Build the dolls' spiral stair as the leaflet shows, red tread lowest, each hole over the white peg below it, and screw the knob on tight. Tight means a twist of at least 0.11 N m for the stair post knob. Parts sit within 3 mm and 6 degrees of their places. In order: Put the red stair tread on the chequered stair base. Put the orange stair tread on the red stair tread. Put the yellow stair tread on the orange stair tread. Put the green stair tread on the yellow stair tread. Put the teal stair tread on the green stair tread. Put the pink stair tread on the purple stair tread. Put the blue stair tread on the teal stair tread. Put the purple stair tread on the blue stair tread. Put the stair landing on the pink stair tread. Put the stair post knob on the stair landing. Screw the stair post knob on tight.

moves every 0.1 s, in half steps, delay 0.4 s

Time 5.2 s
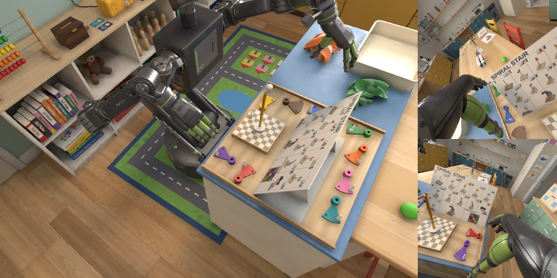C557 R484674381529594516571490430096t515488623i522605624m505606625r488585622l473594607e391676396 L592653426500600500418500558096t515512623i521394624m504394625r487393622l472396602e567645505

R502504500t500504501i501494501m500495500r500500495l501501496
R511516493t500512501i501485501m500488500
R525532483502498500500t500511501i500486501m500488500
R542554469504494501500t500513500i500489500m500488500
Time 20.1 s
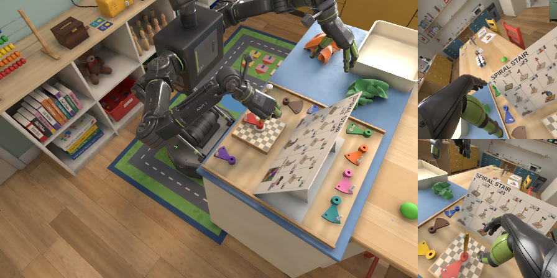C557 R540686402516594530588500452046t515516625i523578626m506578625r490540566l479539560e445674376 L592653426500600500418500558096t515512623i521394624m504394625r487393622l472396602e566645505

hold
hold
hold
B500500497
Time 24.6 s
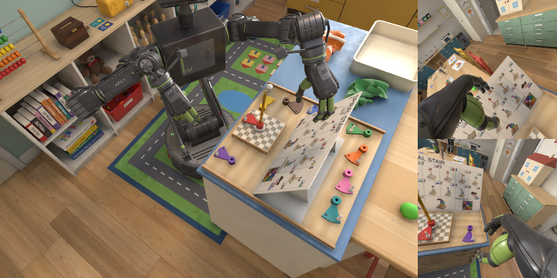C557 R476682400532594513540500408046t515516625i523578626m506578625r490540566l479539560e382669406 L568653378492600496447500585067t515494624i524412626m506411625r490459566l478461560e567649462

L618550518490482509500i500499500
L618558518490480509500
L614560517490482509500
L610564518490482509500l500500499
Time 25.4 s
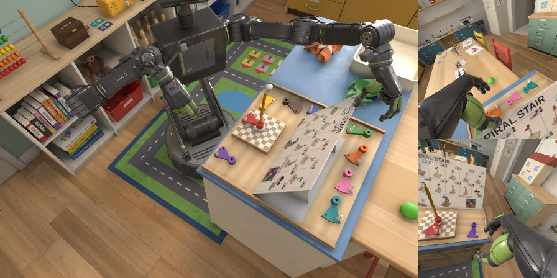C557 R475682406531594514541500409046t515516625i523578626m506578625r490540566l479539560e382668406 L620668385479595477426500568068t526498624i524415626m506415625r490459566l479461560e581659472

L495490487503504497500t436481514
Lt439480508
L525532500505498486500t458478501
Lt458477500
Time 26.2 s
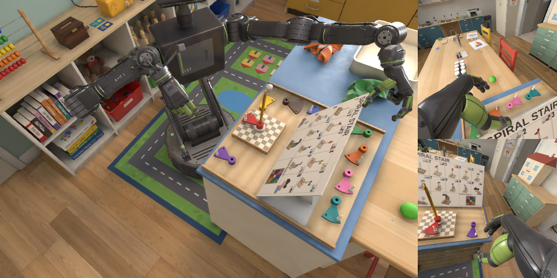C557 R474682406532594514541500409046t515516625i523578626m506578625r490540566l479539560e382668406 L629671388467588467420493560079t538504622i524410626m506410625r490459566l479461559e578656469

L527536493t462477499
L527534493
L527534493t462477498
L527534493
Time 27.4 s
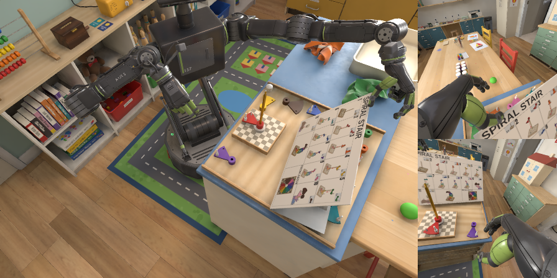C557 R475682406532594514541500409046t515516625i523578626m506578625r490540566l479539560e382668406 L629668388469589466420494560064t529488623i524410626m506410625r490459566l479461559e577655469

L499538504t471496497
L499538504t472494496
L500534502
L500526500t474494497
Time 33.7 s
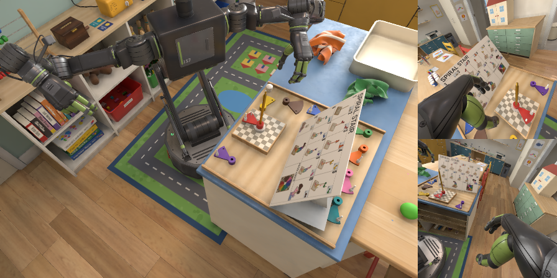C557 R391659396524594524569501428057t515510625i523582626m506583625r490540566l479539560e346667449 L560669431469594486459500591063t515492625i524414626m506414625r490460566l479461559e601665515

Re496476509
R500500502
R500500500
hold
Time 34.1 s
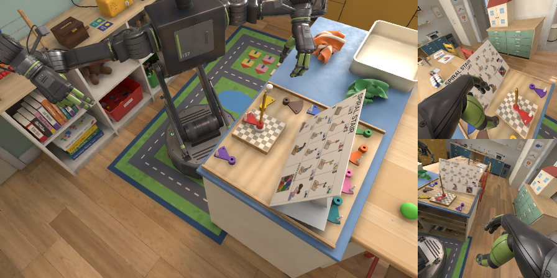C557 R391652396524594524569501428057t515510625i523582626m506583625r490540566l479539560e346659449 L560661431469594486459500591063t515492625i524414626m506414625r490460566l479461559e601657515

hold
hold
B499498502
B499495505
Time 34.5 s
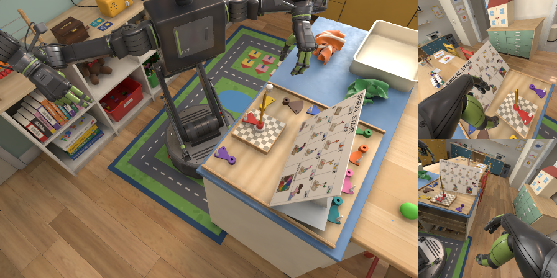C557 R391650396524594524569501428057t515510625i523582626m506583625r490540566l479539560e345656451 L560659431469594486459500591063t515492625i524414626m506414625r490460566l479461559e601654516

B498492510
L498500499 B497489514
B496486518
B495482522
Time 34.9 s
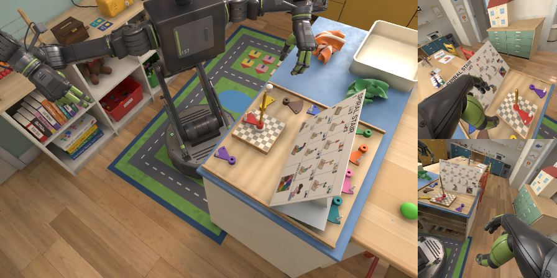C557 R391649395524594524569501428057t515510625i523582626m506583625r490540566l479539560e345656451 L561659432469594486458500591063t515492625i524414626m506414625r490460566l479461559e600654516

B495479527
B494476531
B493473534
B492470538
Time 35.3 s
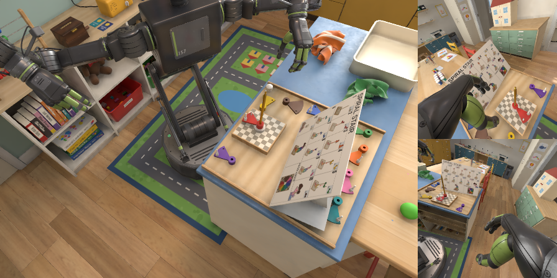C557 R391649392523594525572501431057t515510625i523582626m506583625r490540566l479539560e343656445 L559659434470594485455500589063t515492625i524414626m506414625r490460566l479461559e595654520

B492468542
R500502500 B492464545
B491461548
B490459552
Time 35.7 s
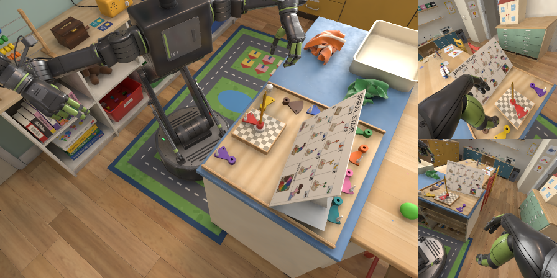C557 R391649383520594527578501437057t515510625i523582626m506583625r490540566l479539560e338656432 L554659441471594482447500585063t515492625i524414626m506414625r490460566l479461559e583654530

B490456556
B489454559
B489451562
B489449564
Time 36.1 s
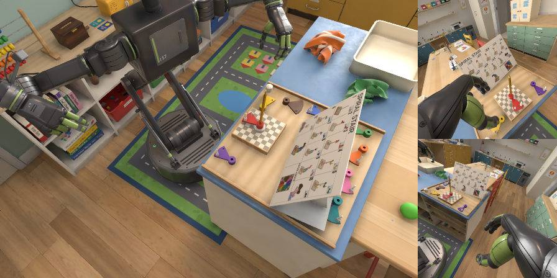C557 R393649369516594530587501450057t515510625i523582626m506583625r490540566l479539560e334656412 L546659451474594478434500575063t515492625i524414626m506414625r490460566l479461559e563654542

B488447567
B488445570
B488442573
B487441574
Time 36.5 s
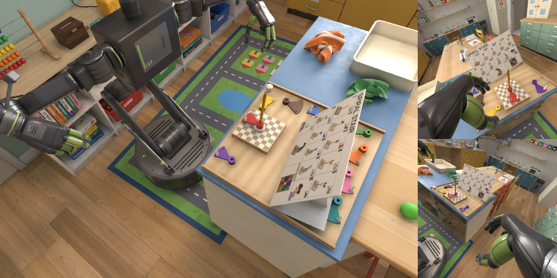C557 R399649353510594532594501467057t515510625i523582626m506583625r490540566l479539560e333656385 L533659462479594473422500562063t515492625i524414626m506414625r490460566l479461559e535654554

B487440576
B487438579
B487436580
B487434582
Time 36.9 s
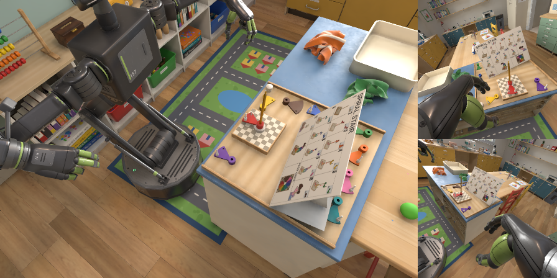C557 R409649335503594534599501488057t515510625i523582626m506583625r490540566l479539560e337656353 L517659471485594469410500544063t515492625i524414626m506414625r490460566l479461559e499654561

B486433583
R515500509500500502500 B486434584
B486433586
B487432587
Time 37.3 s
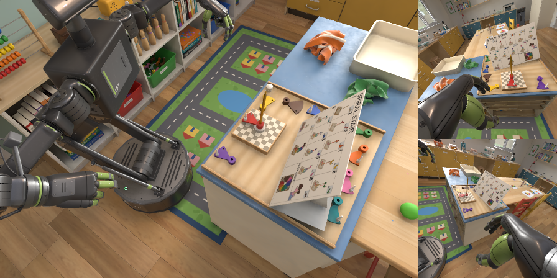C557 R423650318495594534599500512057t515510625i523582626m506583625r490540566l479539560e351656319 L495658475493594467402501521063t515492625i524414626m506414625r490460566l479461559e459654560

B487431587
B486431586
B485432586
B486431587
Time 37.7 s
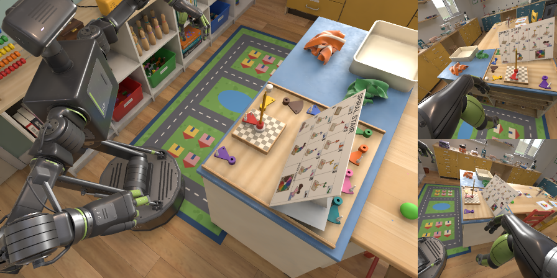C557 R445650305486594532593501537057t515510625i523582626m506583625r490540566l479539560e374656287 L475659476501594466400500495063t515492625i524414626m506414625r490460566l479461559e415655548

B487430587
B487430587
B486432586
B486433585
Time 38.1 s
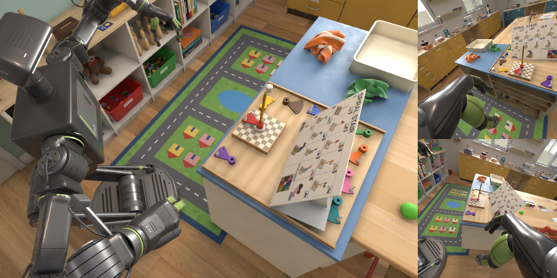C557 R466649299479594527580500560057t515510625i523582626m506583625r490540566l479539560e405656262 L450659471511594468405501469063t515492625i524414626m506414625r490460566l479461559e375655524

B487434584
B487435583
B486436581
B486436580
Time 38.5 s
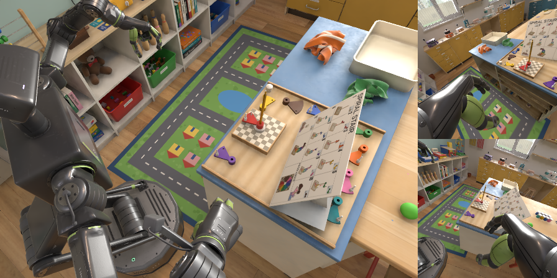C557 R490650296472594522564501577057t515510625i523582626m506583625r490540566l479539560e442656246 L435659460518594471414500448063t515492625i524414626m506414625r490460566l479461559e346655491

B487437578
B487439576
B487442574
B488443573
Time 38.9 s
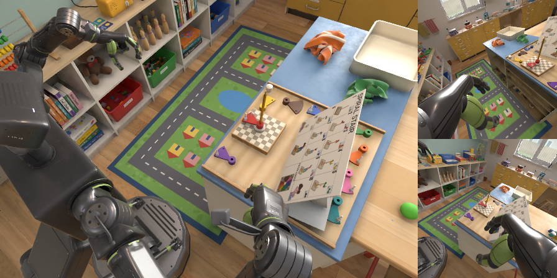C557 R513650302468594514542501591057t515510625i523582626m506583625r490540566l479539560e478656239 L418659447524594476430500428063t515492625i524414626m506414625r490460566l479461559e325654453

B489445570
B489448566
B488450563
R497498505 B489452561
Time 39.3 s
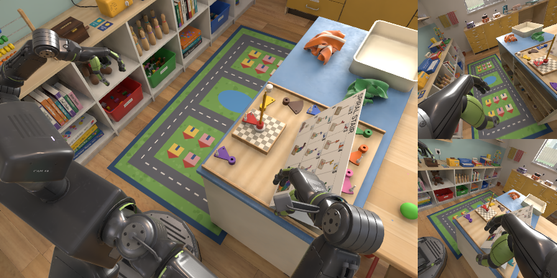C557 R535650312466594505517501598057t515510625i523582626m506583625r490540566l479539560e514656242 L406659427530594484451500413063t515492625i524414626m506414625r490460566l479461559e315654414

B489454558
B490457555
B490459552
B491462548
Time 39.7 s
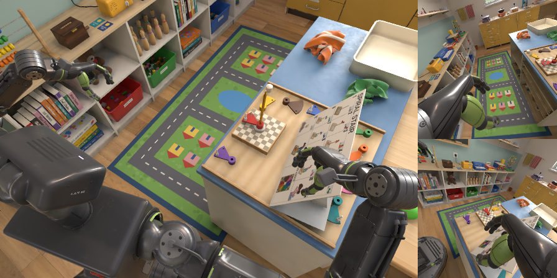C557 R550650323465594498497501600057t515510625i523582626m506583625r490540566l479539560e543656251 L400659411532594490470500405063t515492625i524414626m506414625r490460566l479461559e314654379

B492465544
B492468541
B493471537
B493474533
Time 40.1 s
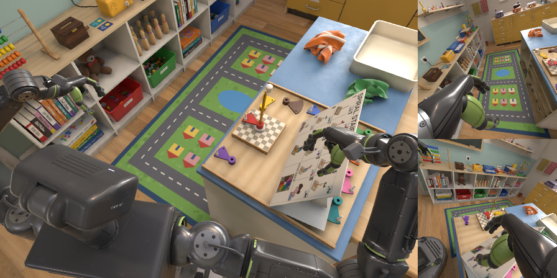C557 R560650335466594492481501598057t515510625i523582626m506583625r490540566l479539560e566656263 L398659397534594495486500401063t515492625i524414626m506414625r490460566l479461559e318654351

B494477529
B495480525
B496483522
B496486518
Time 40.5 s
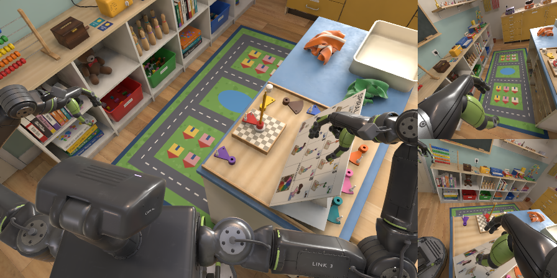C557 R566650345467594488469501595057t515510625i523582626m506583625r490540566l479539560e582656275 L398659386534594499498500400063t515492625i524414626m506414625r490460566l479461559e324654330

B497490513
B498493509
B499496505
hold
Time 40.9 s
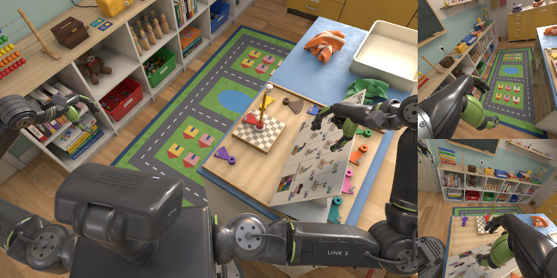C557 R569650351468594486462501593057t515511625i523582626m506583625r490540566l479539560e591656283 L399659380534594502505500400063t515492625i524414626m506414625r490460566l479461559e329654317

B500499501
B500499502
B499497504
B499496505
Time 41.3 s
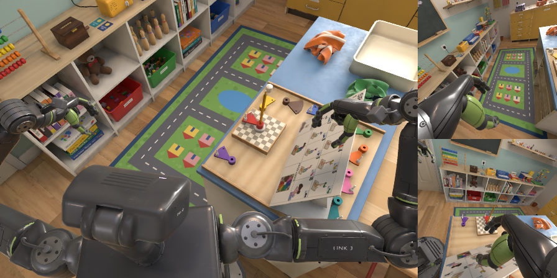C557 R570650353469594485460501592057t515510625i523582626m506583625r490540566l479539560e594656286 L399659378534594503508500400063t515492625i524414626m506414625r490460566l479461559e332654313

B499495506
B498495507
B498494508
B498493509
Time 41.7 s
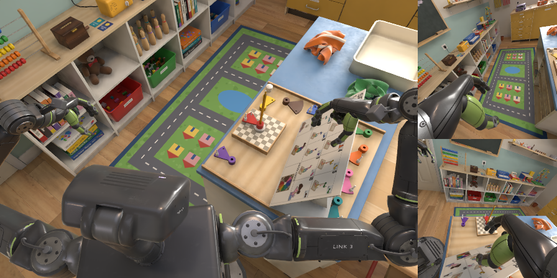C557 R570650354469594485459501591057t515510625i523582626m506583625r490540566l479539560e594656287 L398659377534594503508500400063t515492625i524414626m506414625r490460566l479461559e332654312

B498492510
B497491511
B497491512
B498491512
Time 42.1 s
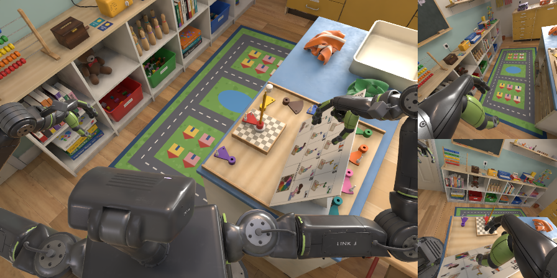C557 R571650356469594484457501590057t515510625i523582626m506583625r490540566l479539560e597656289 L399659375534594504511500401063t515492625i524414626m506414625r490460566l479461559e334654309

B498490512
B497490513
B497490513
B497490513
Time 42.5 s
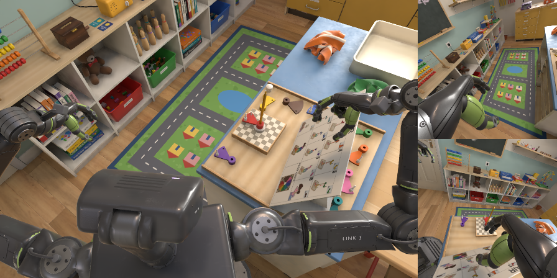C557 R572650359470594483454501589057t515510625i523582626m506583625r490540566l479539560e600656293 L400659372533594505514500401063t515492625i524414626m506414625r490460566l479461559e337654304

B497489513
B497490513
B498490513
B498490512
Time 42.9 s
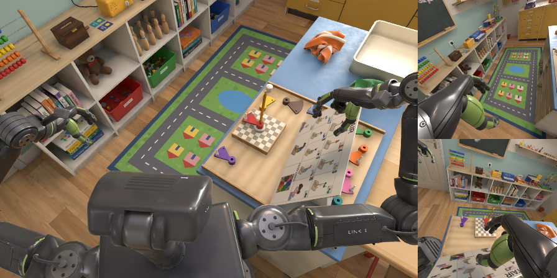C557 R573650362470594482451501587057t515510625i523582626m506583625r490540566l479539560e603656297 L400659370533594506517500402063t515492625i524414626m506414625r490460566l479461559e340654298

B497491512
B497492511
B498492510
B498492509
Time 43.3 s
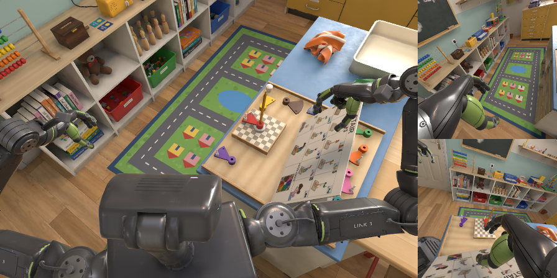C557 R574650366471594481447501585057t515510625i523582626m506583625r490540566l479539560e607656302 L401659366533594508522500402063t515492625i524414626m506414625r490460566l479461559e344654292

B498493509
B499495507
B499495506
B499496505
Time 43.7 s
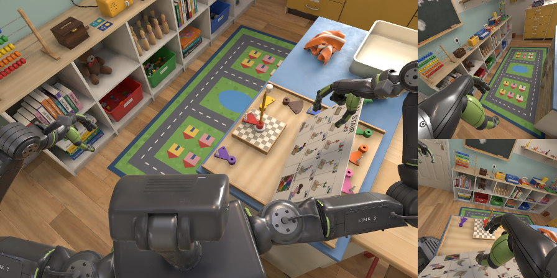C557 R575650369472594480445501583057t515510625i523582626m506583625r490540566l479539560e610656306 L402659363533594509525500403063t515492625i524414626m506414625r490460566l479461559e347654288

B499497504
B499498503
hold
hold
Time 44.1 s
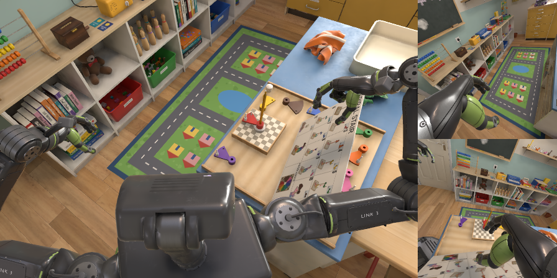C557 R576650371472594479443501582057t515510625i523582626m506583625r490540566l479539560e612656309 L403659362533594509527500404063t515492625i524414626m506414625r490460566l479461559e350654285

B500499501
B500498502
B499497503
B499497504
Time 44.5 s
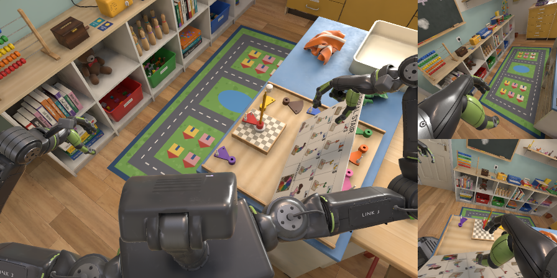C557 R576650372472594479442501582057t515510625i523582626m506583625r490540566l479539560e613656311 L403659361532594510528500404063t515492625i524414626m506414625r490460566l479461559e351654283

B499496505
B499496506
B498495506
B498495506
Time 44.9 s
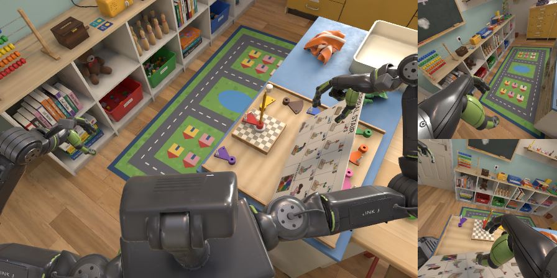C557 R576650372473594479442501581057t515510625i523582626m506583625r490540566l479539560e613656311 L403659360533594510528500404063t515492625i524414626m506414625r490460566l479461559e351654283

B499495506
B499496506
B499496505
B499497504
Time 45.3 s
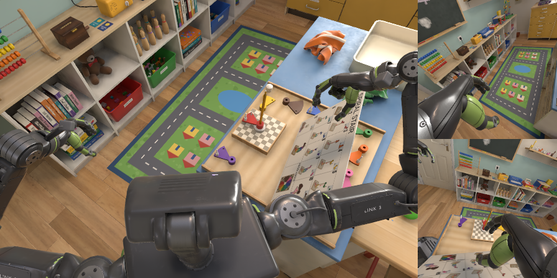C557 R576650374473594479440501580057t515510625i523582626m506583625r490540566l479539560e614656313 L404659359532594510530500405063t515492625i524414626m506414625r490460566l479461559e353654280

B499498503
B500498502
hold
L498500500
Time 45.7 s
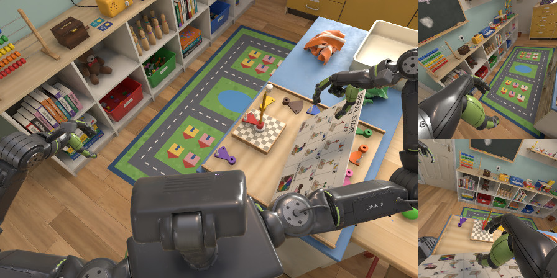C557 R577650375473594478439501579057t515510625i523582626m506583625r490540566l479539560e616656316 L404659358532594511532500405063t515492625i524414626m506414625r490460566l479461559e355654278

hold
hold
R514502482512496497500t500504500i500497500m500497500
R533506467523494494500t500505500i500495500m500495500
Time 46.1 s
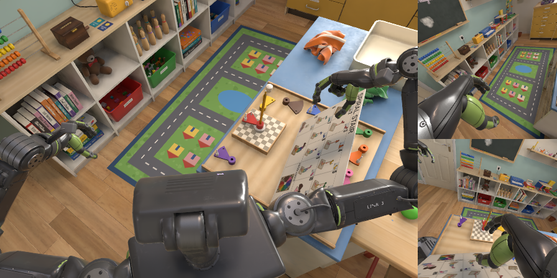C557 R577650376473594478439501579057t515510625i523582626m506583625r490540566l479539560e616656317 L405659357532594511532500405063t515492625i524414626m506414625r490460566l479461559e356654277

R543506456533490494500t500502500i501500500m500499500
R546506451542488494500t500506499i500498500m500498500r500500499l500500499
R546508451545486497500t500500499i500499500m501500500r500501500
R546510453545486497500t500504500i500496500m500497500r500500499
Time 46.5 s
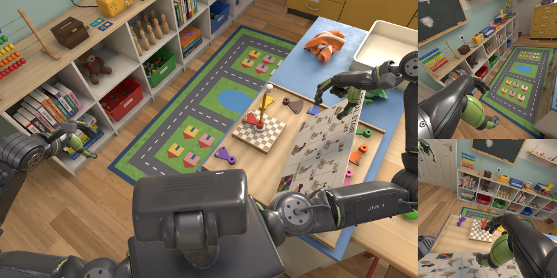C557 R579651374475595483437497578054t515512625i523581626m506581625r490540566l479539560e617657314 L404659357532594511532500405063t515492625i524414626m506414625r490460566l479461559e356654277

R547512455545488499500t500499500i500499500m501500500r500500501e484562438
R548516455546488501500m500499500l500500501
R548522459544486503500
R541528467540488502500
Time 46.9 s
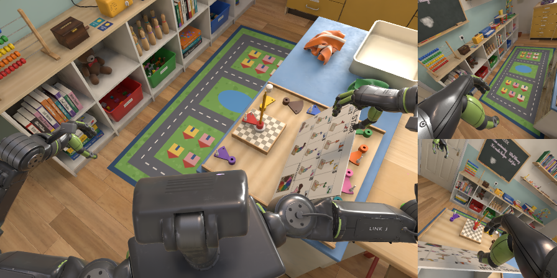C557 R589653365478597511430477568048t515516624i523579626m506579625r490540566l479539559e617664297 L405659357532594511532500405063t515492625i524414626m506414625r490460566l479461559e356654277

R522532488527492501500
R502532508513496501500
R493520512
hold
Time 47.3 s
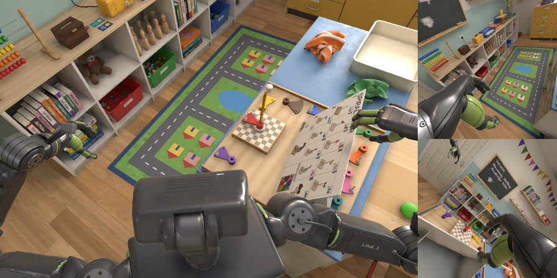C557 R600657356475588541425455549047t515516624i524578626m506578625r490540566l479539560e613678285 L405659357532594511532500405063t515492625i524414626m506414625r490460566l479461559e356654277

hold
hold
hold
hold
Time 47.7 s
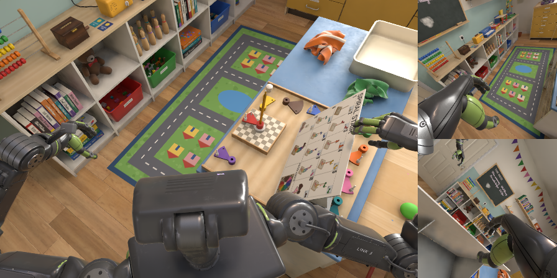C557 R601662357473583548424450543047t515516624i524578626m506578625r490540566l479539560e610686282 L405659357532594511532500405063t515492625i524414626m506414625r490460566l479461559e356654277

R496496501
R496494501
hold
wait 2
R496510507500498500500t500505500i500495500m500495500
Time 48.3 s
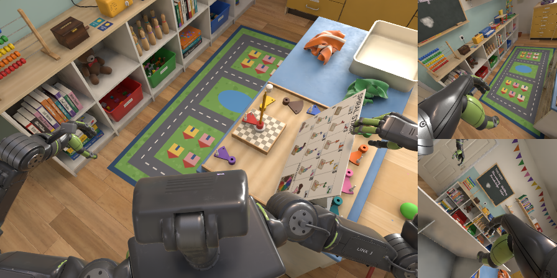C557 R601662357473583548424451543047t515516624i524578626m506578625r490540566l479539560e610686282 L405659357532594511532500405063t515492625i524414626m506414625r490460566l479461559e356654277

R493522512
R490528517i500495500m500495500
R488528519t500504500i500494500m500495500
R490526517i500494500m500495500
R491520515t500504500i500494500m500495500
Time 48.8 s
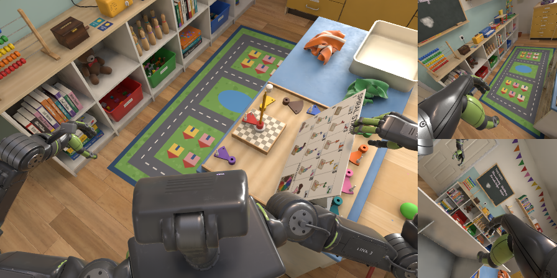C557 R601662357473583548424451542045t515516624i524577626m506577625r490540566l479539560e610686282 L405659357532594511532500405063t515492625i524414626m506414625r490460566l479461559e356654277

R492514510t500504500i500494500m500495500
R496508507t500504500i500494500m500495500
Rt500504500i500494500m500495500
Rt500504500i500494500m500495500
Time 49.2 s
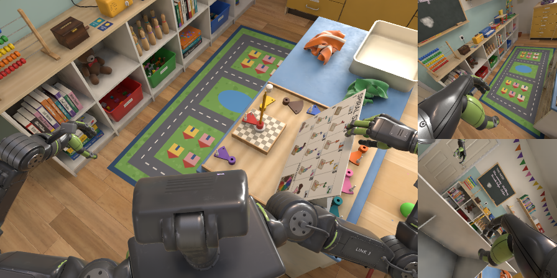C557 R599669361473583548424451542033t515522624i524569626m506570625r490540566l479539560e609689281 L405659357532594511532500405063t515492625i524414626m506414625r490460566l479461559e356654277

Rt500504500i500494500m500495500
Rt500504500i500494500m500495500
Rt500504500i500494500m500495500
Rt500505500i500494499m500495500
